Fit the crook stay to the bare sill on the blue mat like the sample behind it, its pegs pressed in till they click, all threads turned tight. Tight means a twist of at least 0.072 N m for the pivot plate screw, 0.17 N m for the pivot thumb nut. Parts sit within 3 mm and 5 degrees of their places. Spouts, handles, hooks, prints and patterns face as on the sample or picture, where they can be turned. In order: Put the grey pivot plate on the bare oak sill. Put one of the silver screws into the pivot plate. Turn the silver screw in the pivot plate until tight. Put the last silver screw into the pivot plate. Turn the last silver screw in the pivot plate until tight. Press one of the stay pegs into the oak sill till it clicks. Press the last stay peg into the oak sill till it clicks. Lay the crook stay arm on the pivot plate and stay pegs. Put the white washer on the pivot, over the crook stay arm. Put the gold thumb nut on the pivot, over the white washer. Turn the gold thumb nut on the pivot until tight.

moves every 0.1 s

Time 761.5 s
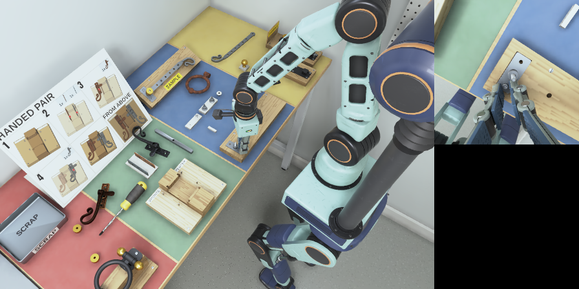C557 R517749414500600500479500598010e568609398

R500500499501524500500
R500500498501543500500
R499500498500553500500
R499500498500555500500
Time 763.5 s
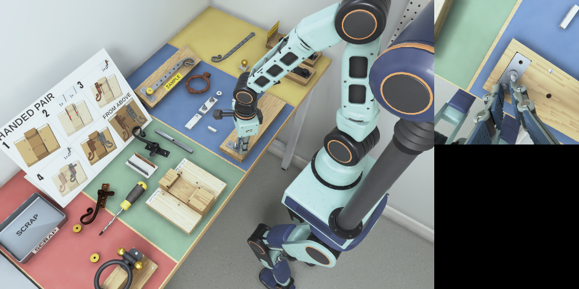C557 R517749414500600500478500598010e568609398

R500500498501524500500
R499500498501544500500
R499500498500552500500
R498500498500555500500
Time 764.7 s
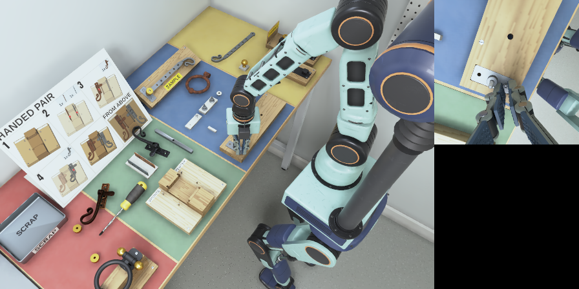C557 R516749412501600500600499504007e565609394

hold
R499499500500497501510
R500500500500484500505
R501500501500468500500
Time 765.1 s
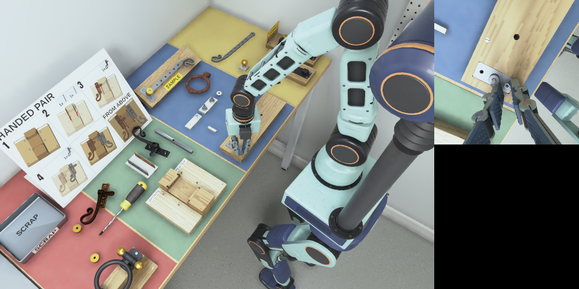C557 R516749412500600500598500520013e565609394

R504500501499455500500
R503501502499448500500e505500507
R503500502499445500500
R503500502500444500500
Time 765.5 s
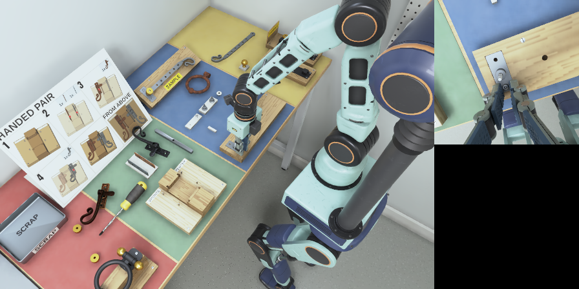C557 R517749413500600500556500583013e567609396

R501500502500443500500
R500500503500445500500
R500500503499452500500
R501500502500465500487
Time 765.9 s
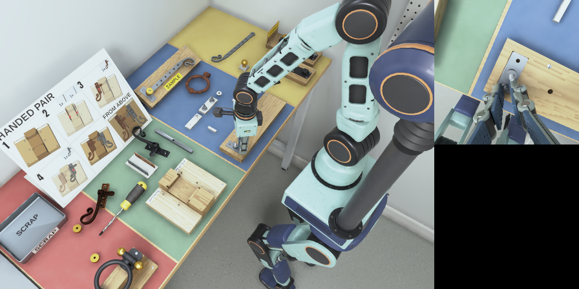C557 R517749414500600500485500599013e568609398

R500500500500494500500
R500500498500524500500
R499500498500544500500
R499500498501553500500
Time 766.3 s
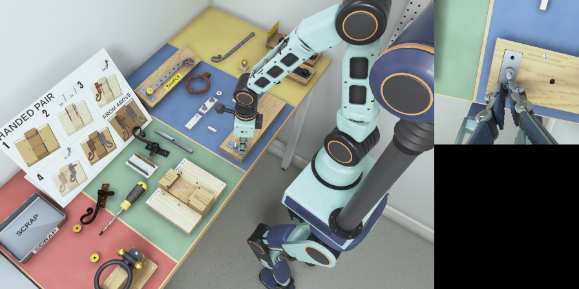C557 R518749413500600500523500597007e568609397

R498500498501556500500
R498500498500556500500
R497500498500556500500
R497500499500555500500
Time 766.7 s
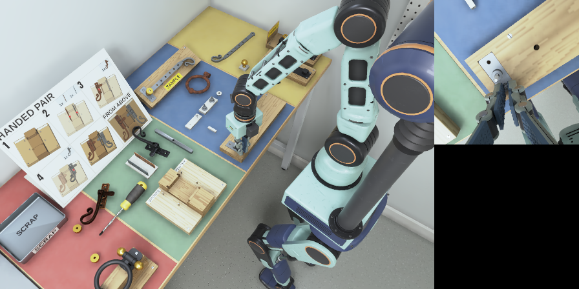C557 R517749412501600500588500548007e566609395

R497500499500548500500
R497500500500535500510
R499500500500505501505
R500500501500476501500
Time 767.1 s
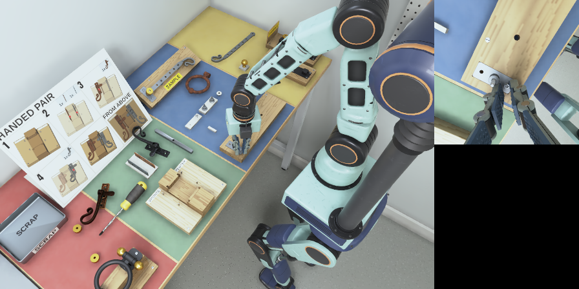C557 R516749412500600499598500521012e566609394

R503500501500456500500
R503500501500448500500
R503500502500445500500
R502500503500445500500
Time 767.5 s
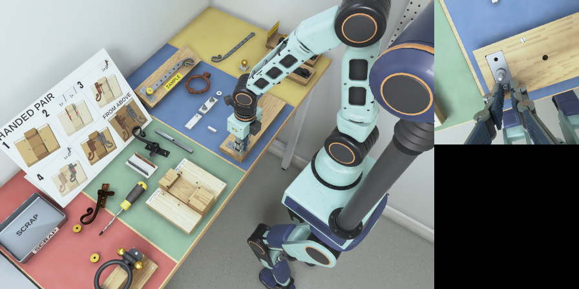C557 R517749413500600500556500583012e567609396

R501500503500444500500
R501500502500445500500
R501500502500452500500
R500500502500465500487
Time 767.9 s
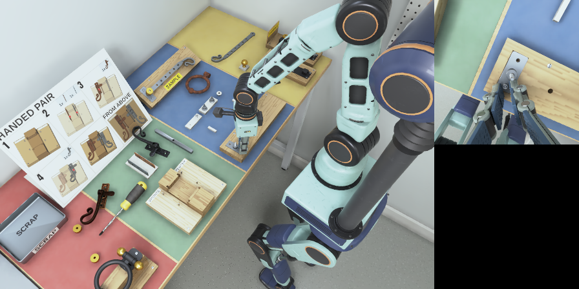C557 R517749414500600500484500599012e568609397

R500500500500494500500
R500500499500524500500
R499500498500544500500
R499500498500553500500
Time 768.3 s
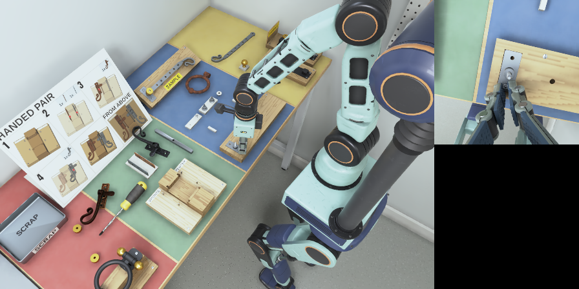C557 R517749413500600500523500597007e567609397

R498500498500555500500
R498500498500556500500
R497500498500556500500
R497500499500554500500
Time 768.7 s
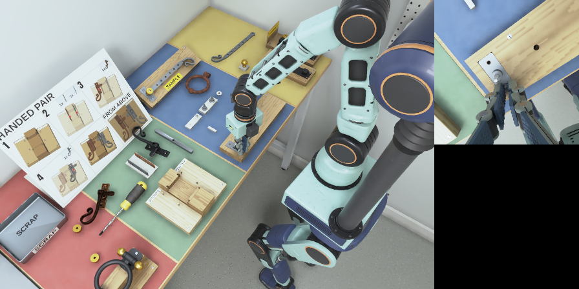C557 R517749412500600500587500549007e566609395

R497500499500548500500
R497500499501536500510
R499500500500505500505
R500500500500476500500
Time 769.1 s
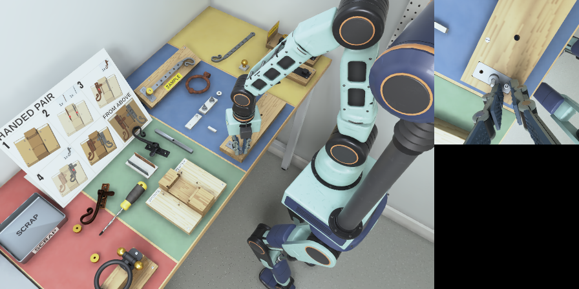C557 R516749412500600500598500521013e566609394

R502500501500457500500
R503500501500448500500
R503500502499445500500
R502500503499444500500
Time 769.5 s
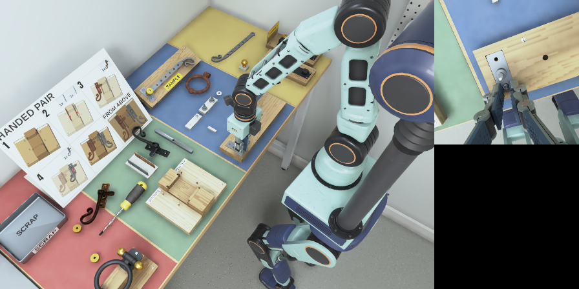C557 R517749412500600500556500583012e567609395

R502501503500444500500e503500508
R501501503500446500500
R500500503499451500500
R500500502499464500487
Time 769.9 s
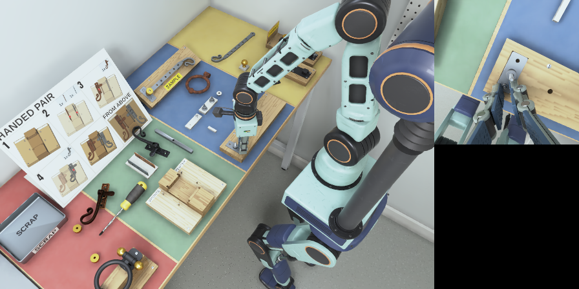C557 R517749414500600500485500599012e568609398

R500501500500494500500
R500501498501524500500
R500501498501544500500
R499501498500553500500
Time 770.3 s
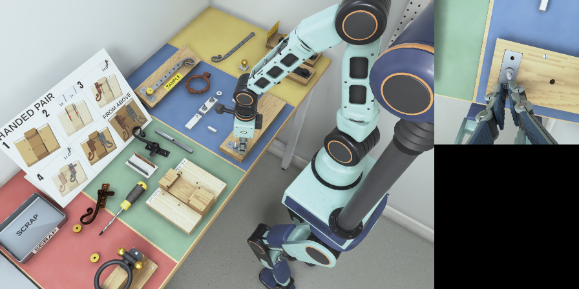C557 R517749413500600500523500597007e567609397

R498501498500556500500
R498500498500556500500
R497500498500556500500
R497500499500556500500
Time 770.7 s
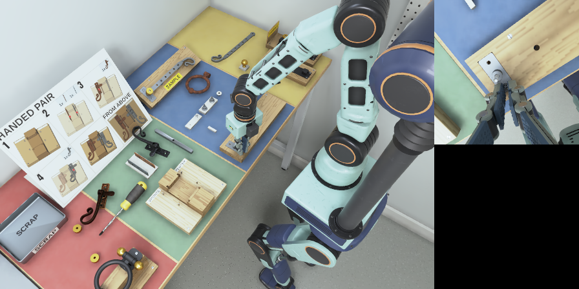C557 R517749412500600500588500548007e566609396

R497500499501548500500
R497500499501538500500
R498500500500522500500
hold
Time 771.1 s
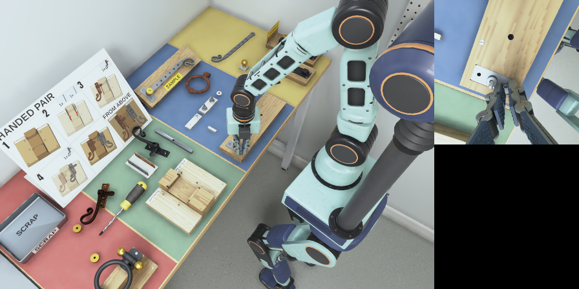C557 R516749412500600500600500504007e565609395

R499500500500501501500
hold
hold
R500500500500484500510
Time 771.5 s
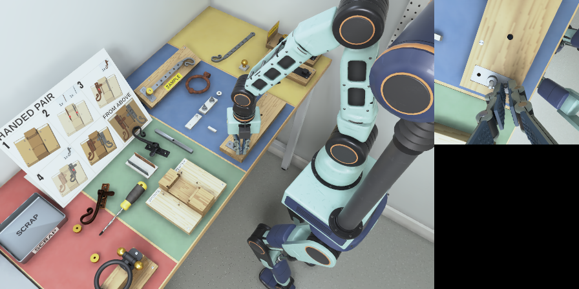C557 R516749412500600500600500507007e566609394

R501500500500466500505
R501500501500454500500
R503501502500447500500
R503500502499445500500
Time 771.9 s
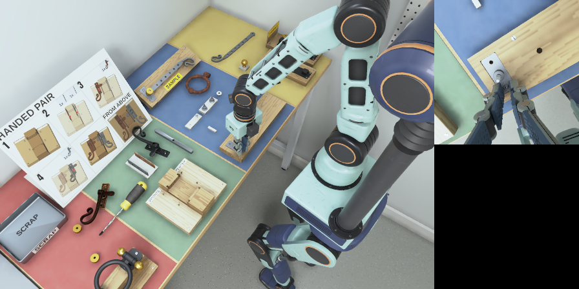C557 R517749412500600500572500570012e567609395

R503500502499444500500
R501500503500444500500
R501500503500446500500
R500500502500452500500
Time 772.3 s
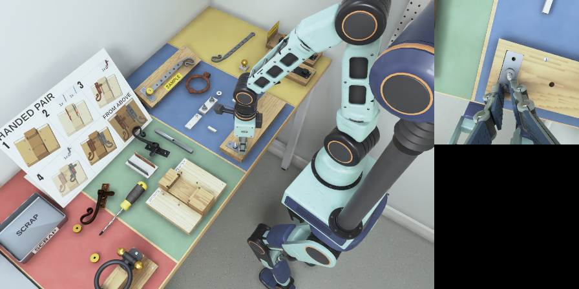C557 R517749413500600500499500600012e567609397

R500500502500465500487
R500501500500494500500
R500502499500524500500
R500501499500544500500
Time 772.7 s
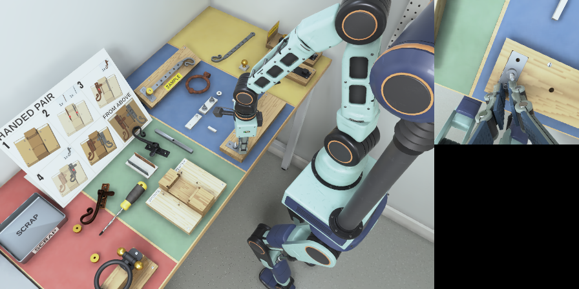C557 R517749413500600500503500600008e567609397

R499501498500553500500
R499501498501556500500
R498501498501557500500
R497501498500557500500
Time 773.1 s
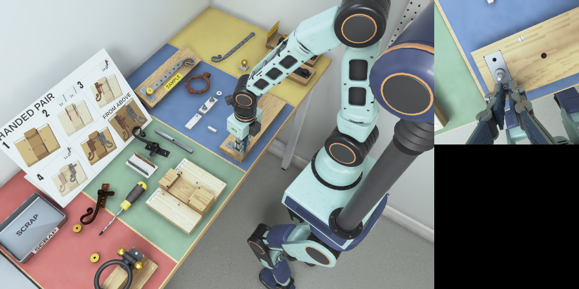C557 R517749412500600500575500566007e567609395

R497501498500556500500
R497501499500549500500
R497501499500537500510
R499501500500507500505
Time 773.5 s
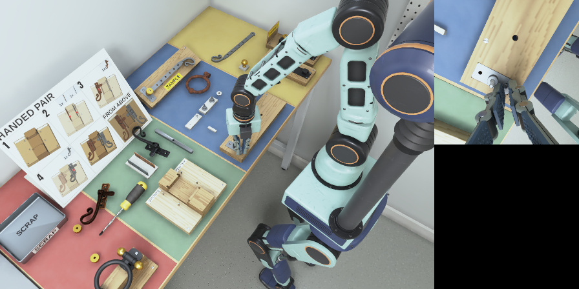C557 R516749412500600500599500512012e565609394

R501500500500477500500
R502500501499457500500
R502500501499449500500
R502500502499445500500
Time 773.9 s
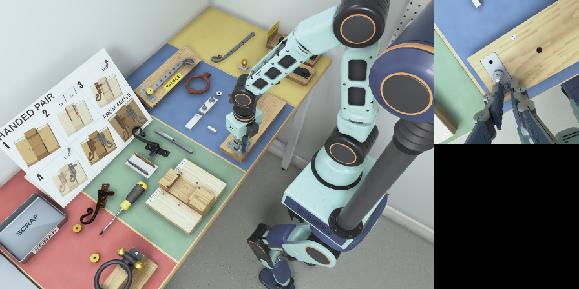C557 R517749412500600500572500569013e566609395

R502500502500444500500
R502500503500443500500
R501500503499446500500
R500500503499452500500
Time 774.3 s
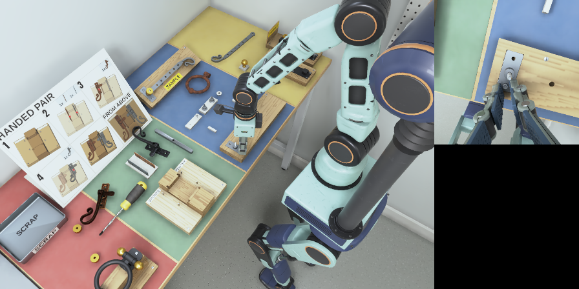C557 R517749413500600500499500600013e567609397

R500501502500465500487
R500501500500494500500
R500502498500524500500
R499502499501544500500
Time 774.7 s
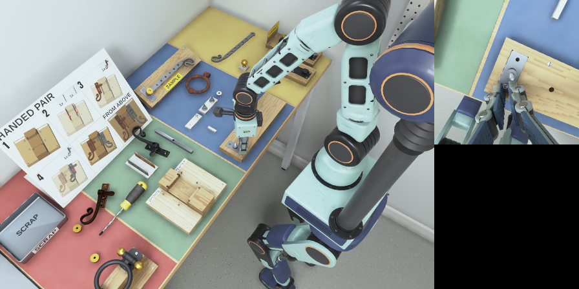C557 R517749413500600500503500600008e567609397

R499502498501553500500
R498501498500556500500
R498501498500557500500
R497501498501557500500
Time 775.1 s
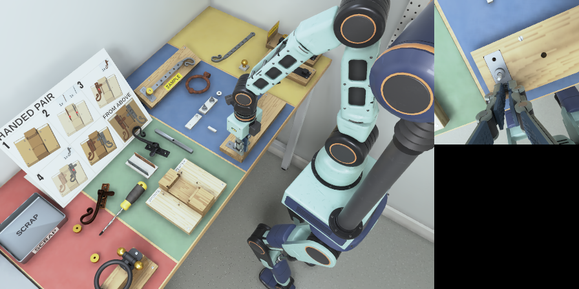C557 R517749412500600500575500566008e566609395

R497501499501555500500
R497501499500549500500
R497501500500537500510
R498501500500506500505
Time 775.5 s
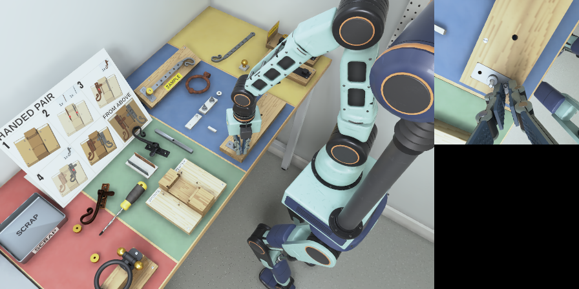C557 R516749412500600500599500512010e565609394

R500500501500477500500
R502500501500457500500
R503500501499448500500
R503500502499445500500e504500508
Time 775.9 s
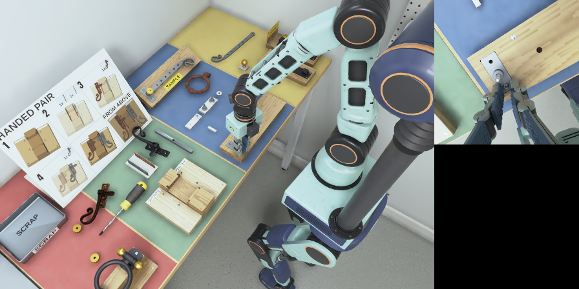C557 R517749412500600500572500569013e566609395

R502500503500445500500
R501500503500444500500
R500500502500445500500
R500500503500452500500
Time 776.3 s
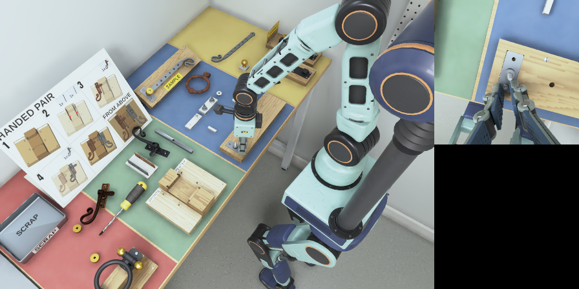C557 R517749413500600500498500600013e568609397

R500501502500465500487
R500501500500494500500
R500502499500524500500
R500502499500544500500
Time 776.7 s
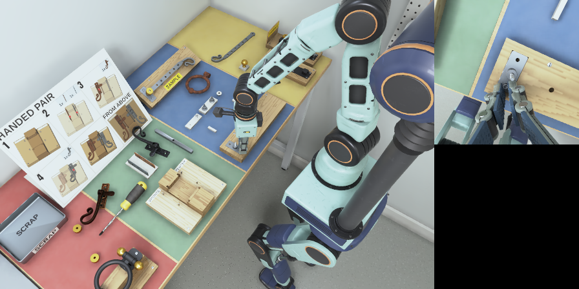C557 R517749413500600500503500600008e567609398

R499502498500553500500
R499502498500557500500
R498502498500557500500
R497502498500558500500
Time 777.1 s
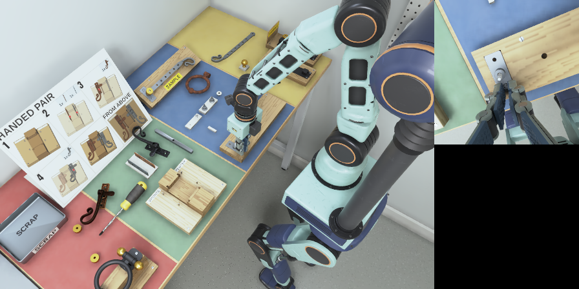C557 R517749412500600500575500567007e567609396

R497502498500557500500
R497502499500550500500
R497502499500539499500
R497502500500523499500
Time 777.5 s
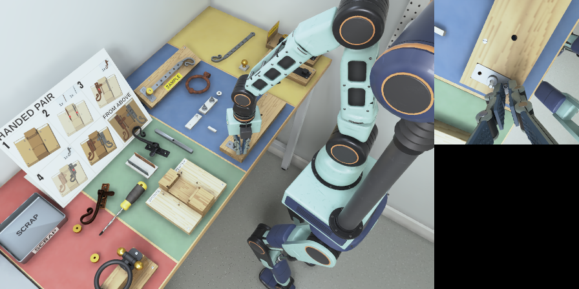C557 R516749412500600500600500508008e565609394

R498502500500509500500
hold
hold
R499501500500485500510
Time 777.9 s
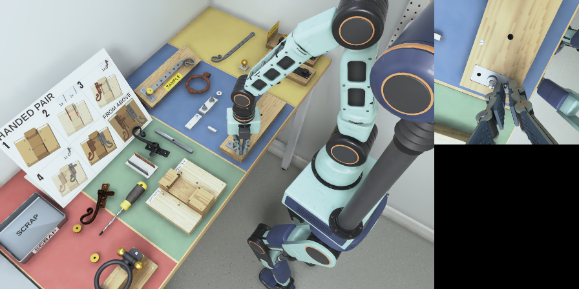C557 R516749412500600500600500507007e565609394

R500500501500467500505
R501500501499455501500
R503500501499448500500
R503500502500444500500
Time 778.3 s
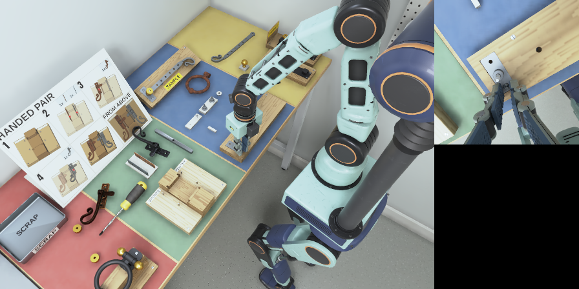C557 R517749412500600500572500570013e566609395

R502500503500443500500
R501500503499444500500
R501501503499445500500
R500500503500452500500
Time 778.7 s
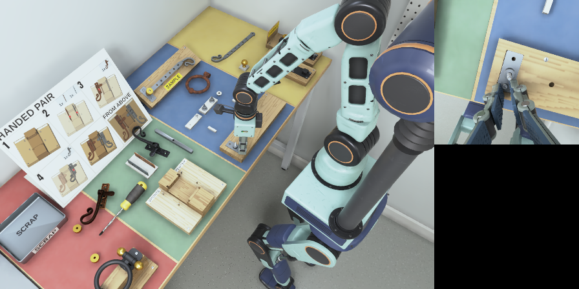C557 R517749413500600500499500600013e567609397

R500501502500465500487
R500502500500494500500
R500502498500524500500
R499502498500544500500
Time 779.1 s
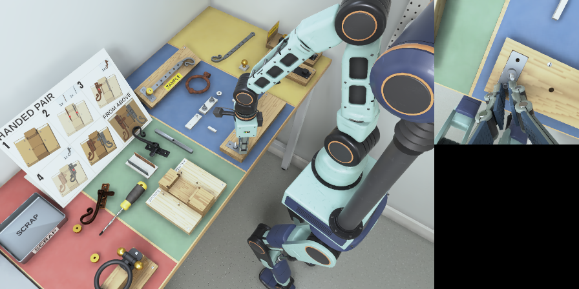C557 R518749413500600500502500600008e567609397

R498502498500554500500
R498502498501557500500
R497502498500558500500
R497502499500557500500
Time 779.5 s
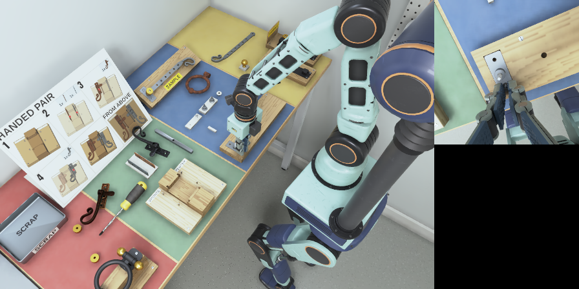C557 R517749412500600500575500567008e566609395

R496502499500556500500
R496502499501550500500
R497502500501537500510
R498501501500507500505
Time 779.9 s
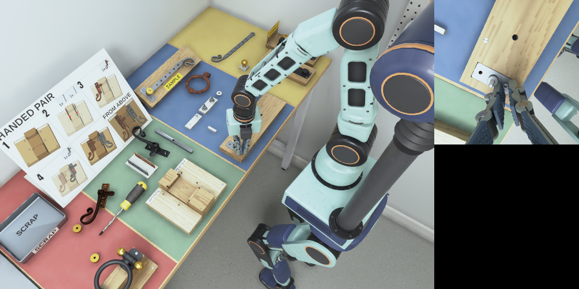C557 R516749412500600500599500512011e565609394

R500500501499477500500
R502500501499457500500
R503500501500448500500
R502500502500445500500
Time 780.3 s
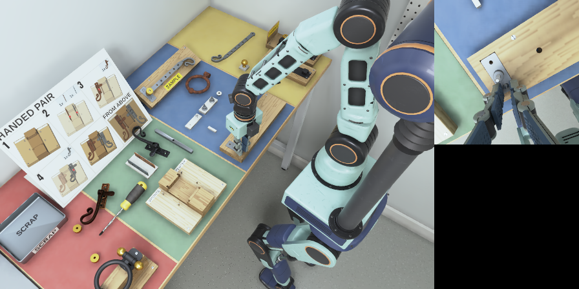C557 R517749412500600500571500570013e566609395

R502500502500445500500
R501500503500445500500
R501500503500445500500
R500500503499453500500
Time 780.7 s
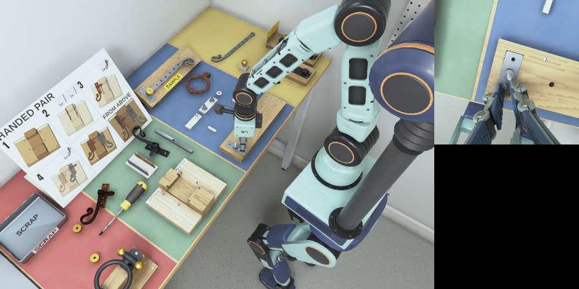C557 R517749413500600500499500600013e567609396

R500501502499465500487
R500502500500494500500
R500503499501523500500
R499503499501544500500
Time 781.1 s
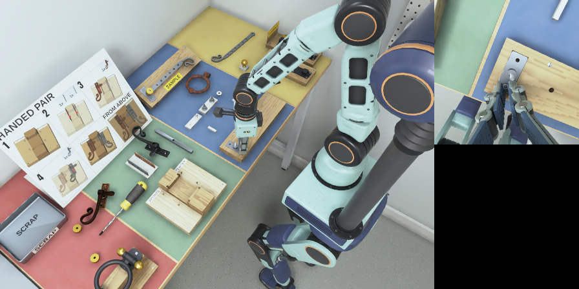C557 R517749413500600500502500600008e567609397

R499503498500554500500
R498503498500557500500
R498502498500557500500
R497502498500557500500
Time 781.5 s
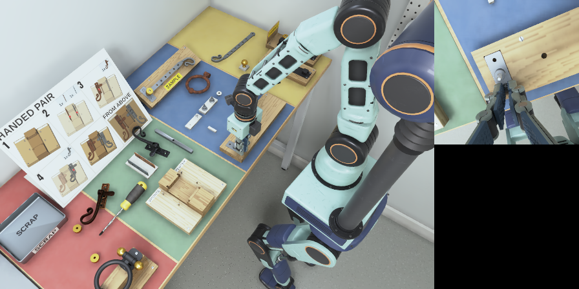C557 R517749412500600500575500566007e566609395

R497502499500556500500
R496502499500549500500
R497502500500539499500
R497502500500524500500
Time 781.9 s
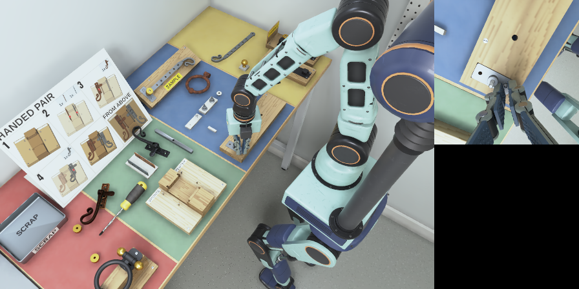C557 R516749412500600500600500509008e565609393

hold
hold
R498503500500501500500
hold
